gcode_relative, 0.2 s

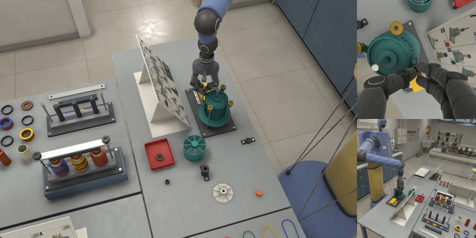R 676 -393 202, 0 0 -100, 89 -45 0, 0, tips 0 -11 176, 15 10 178, -15 10 178. Base. Camera 1033 484 1357, -15 -54 -83, -96 27 0

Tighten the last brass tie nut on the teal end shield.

G91 G1 X0.4 Y0.4 Z-0.1 A0.0 B0.2 C0.8 S0.0
M100 (thumb) 0.0 -6.6 2.8
M100 (index) 0.0 5.8 2.0
M100 (middle) 0.0 6.1 1.9
